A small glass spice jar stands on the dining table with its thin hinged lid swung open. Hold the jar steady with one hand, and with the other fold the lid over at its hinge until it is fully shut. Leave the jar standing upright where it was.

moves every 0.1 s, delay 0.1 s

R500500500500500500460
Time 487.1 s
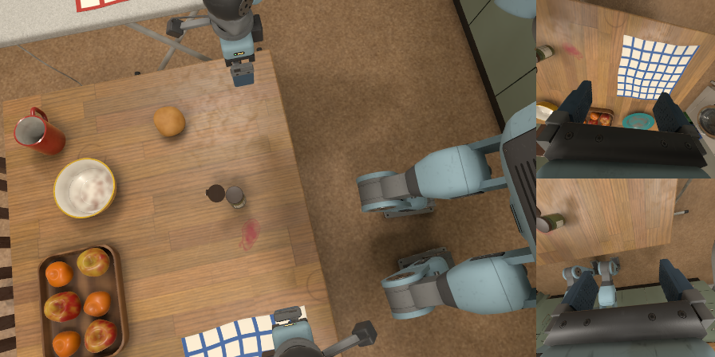C578 R486662344500600500478500598094e552630419 L513658214500600500522500403094e571625134

R498501497499500499460 L498503503502498499500
R496503493497500498460 L496508508505494496500
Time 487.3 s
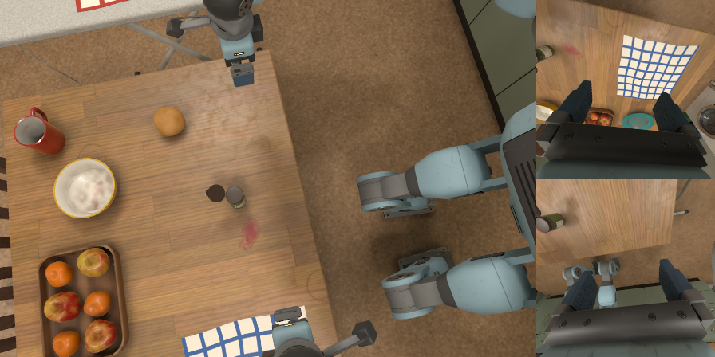C578 R486662344500600500478500598083e552630419 L513658214500600500523500403094e571625134

R493506488496501497460 L494513513508491494500
R492507485495501497460 L493515516511489493500
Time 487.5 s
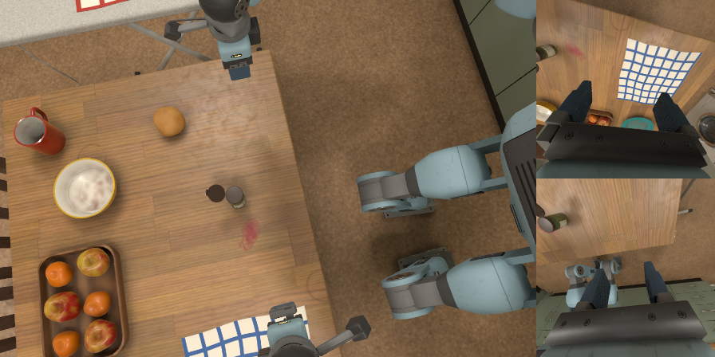C578 R485663342502600497478503598043e551630418 L512660216504600505528504404094e571627135

R491507485494501496467 L492516517512489493500
R492507485494501496500 L492516517511489493500
